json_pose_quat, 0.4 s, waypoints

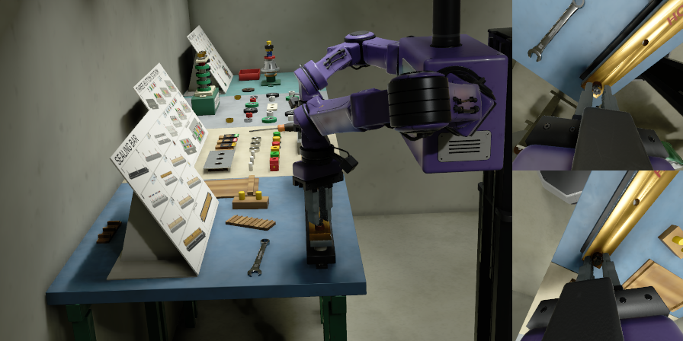R 346 -218 94, 0 0 -100, 74 67 1, 20. L 351 212 95, 0 0 -100, -84 -54 0, 20. Base. Camera 400 1592 655, 5 -95 -31, -100 -4 -6
{"right": {"position": [0.346, -0.218, 0.094], "rotation": [0.001, 0.405, 0.914, 0.003], "gripper": 0.020}, "left": {"position": [0.351, 0.212, 0.095], "rotation": [0.000, 0.878, -0.479, 0.000], "gripper": 0.020}, "base": [0.000, 0.000, 0.000]}

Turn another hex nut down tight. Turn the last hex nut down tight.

{"right": {"position": [0.345, -0.217, 0.094], "rotation": [-0.002, -0.049, 0.999, 0.002]}, "left": {"position": [0.352, 0.212, 0.094], "rotation": [0.001, 0.999, -0.038, -0.001]}}
